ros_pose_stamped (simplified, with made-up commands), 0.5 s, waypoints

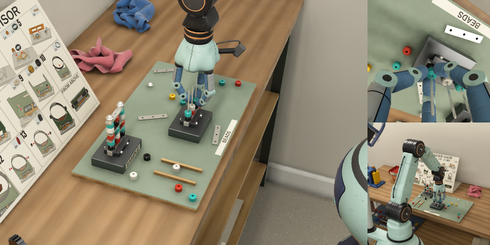R 417 -22 79, -1 0 -100, 3 100 0, 9, tips 0 -9 146, 14 8 147, -10 6 146. Base. Camera 112 955 815, 25 -74 -62, -94 -35 4
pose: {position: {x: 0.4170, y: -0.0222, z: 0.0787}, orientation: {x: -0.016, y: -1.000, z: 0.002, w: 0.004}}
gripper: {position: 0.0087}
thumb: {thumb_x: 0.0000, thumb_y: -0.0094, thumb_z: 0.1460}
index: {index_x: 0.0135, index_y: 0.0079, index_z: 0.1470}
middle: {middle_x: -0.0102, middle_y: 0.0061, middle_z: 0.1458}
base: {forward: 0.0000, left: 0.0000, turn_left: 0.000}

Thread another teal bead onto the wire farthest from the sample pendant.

pose: {position: {x: 0.4169, y: -0.0222, z: 0.0791}, orientation: {x: -0.016, y: -1.000, z: 0.002, w: 0.004}}
gripper: {position: 0.0111}
thumb: {thumb_x: 0.0000, thumb_y: -0.0117, thumb_z: 0.1462}
index: {index_x: 0.0156, index_y: 0.0086, index_z: 0.1471}
middle: {middle_x: -0.0124, middle_y: 0.0072, middle_z: 0.1461}
base: {forward: -0.0001, left: 0.0000, turn_left: 0.000}
